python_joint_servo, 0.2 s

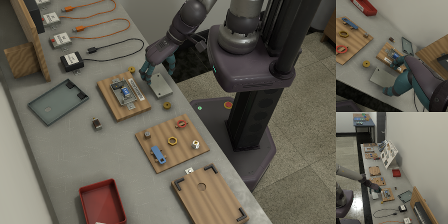R joints 112 9 140 137 -39 16 42, 366 148 60, 0 1 -100, 95 32 0, 67, tips 15 5 125, 24 88 126, 6 88 125, -10 40 66, -21 39 59. Torso joints 591. Base. Camera 526 983 1013, -14 -58 -80, -99 16 6
arm.servo_j([1.954, 0.161, 2.440, 2.395, -0.674, 0.281, 0.728])
arm.gripper.move(0.067)
arm.move_thumb(0.015, 0.005, 0.125)
arm.move_index(0.024, 0.088, 0.126)
arm.move_middle(0.006, 0.088, 0.125)
arm.move_ring(-0.010, 0.040, 0.066)
arm.move_little(-0.021, 0.039, 0.059)
torso.move(0.591)
base.move(0.000, 0.000, 0.000)

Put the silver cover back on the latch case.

arm.servo_j([1.946, 0.059, 2.393, 2.430, -0.669, 0.142, 0.725])
arm.move_little(-0.021, 0.040, 0.060)
